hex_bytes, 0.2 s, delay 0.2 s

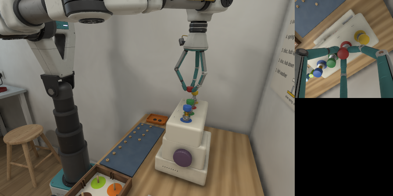R 171 187 588, -1 100 1, 100 1 -4, 21, tips 0 -18 199, 14 8 199, -15 8 199. Base. Camera 500, 0 36 93, 100 -1 0

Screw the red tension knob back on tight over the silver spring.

7FD80382D8028047DFF6480080080080080080080780E800800800800
